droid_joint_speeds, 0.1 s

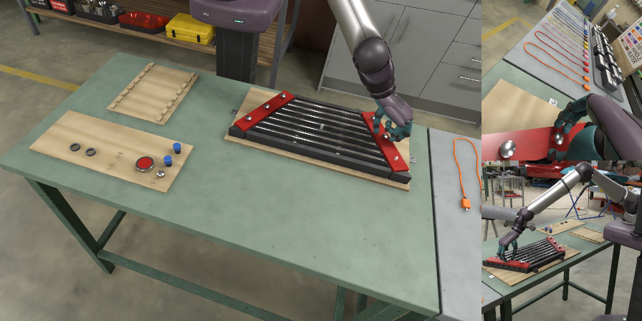R joints -57 61 -3 64 -139 -25 123, 396 608 931, 0 0 -100, 17 99 0, 30, tips 15 24 125, 24 69 126, 6 69 125, -10 40 65, -22 39 59. Torso joints 761. Base. Camera 1105 404 1525, -61 -18 -77, -33 94 4

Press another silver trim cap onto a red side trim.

[0.16, -0.12, 0.10, 0.21, 0.06, 0.04, -0.22, 0.69, 0.000, 0.000, 0.000, 0.000, 0.000, 0.000, 0.000, 0.000, 0.000, 0.000, 0.000, 0.000, 0.000, 0.000, 0.000, 0.000, 0.000, 0.000, 0.00]
